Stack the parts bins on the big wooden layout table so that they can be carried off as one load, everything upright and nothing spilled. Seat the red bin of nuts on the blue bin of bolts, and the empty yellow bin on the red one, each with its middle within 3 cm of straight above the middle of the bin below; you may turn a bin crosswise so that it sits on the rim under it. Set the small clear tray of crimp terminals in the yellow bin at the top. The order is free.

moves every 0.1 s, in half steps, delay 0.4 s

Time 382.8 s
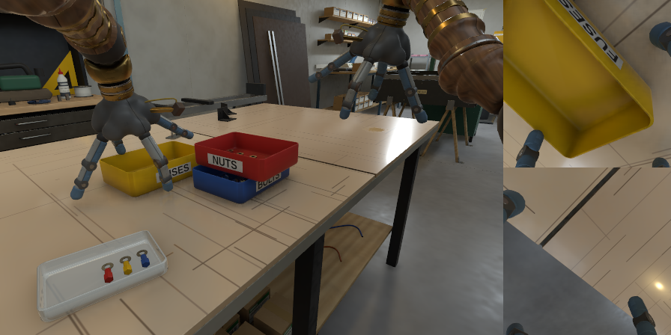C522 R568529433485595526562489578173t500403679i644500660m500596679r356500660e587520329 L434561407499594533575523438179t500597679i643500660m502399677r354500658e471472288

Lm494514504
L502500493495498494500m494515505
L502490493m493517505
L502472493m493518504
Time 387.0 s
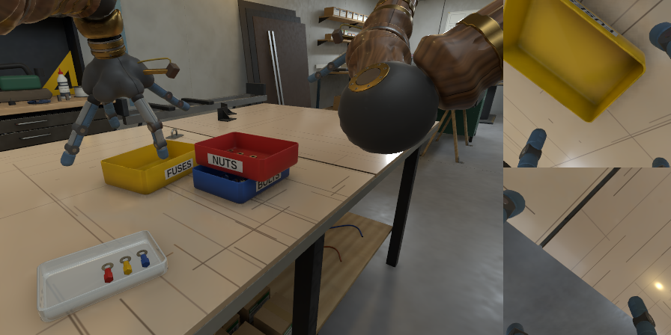C522 R568529433485595526562489578173t500403679i644500660m500596679r356500660e541517336 L434542407501595532576520438173t500597679i643500660m500404679r354500658e458486284

L506500521500494500500
R503500500 L509500541500490500500
L511500558500486500500
L514498564501484501500
L512496560501484501500
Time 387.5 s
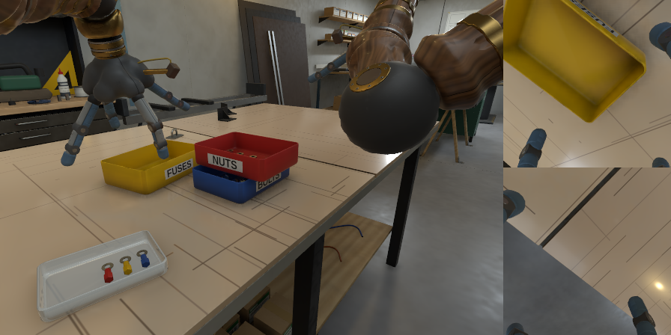C522 R567529433485595526562489578173t500403679i644500660m500596679r356500660e541517336 L434542409501595532576520439173t500597679i643500660m500404679r354500658e459485286

L509496541501488501500
L506498524501492501500
L503498509
hold
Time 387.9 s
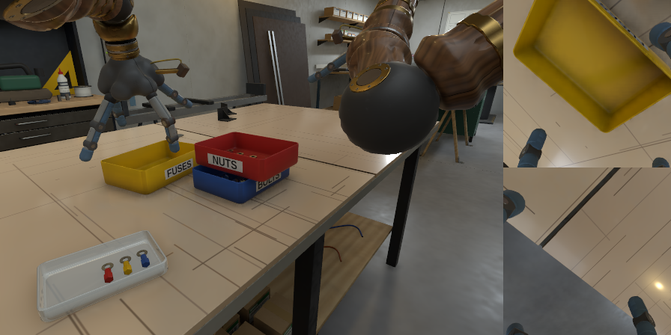C522 R568529433485596526562489578173t500403679i644500660m500596679r356500660e541517336 L436543421498595532583519447173t500597679i643500660m500404679r354500658e467481300

hold
L500498497
hold
L503500497
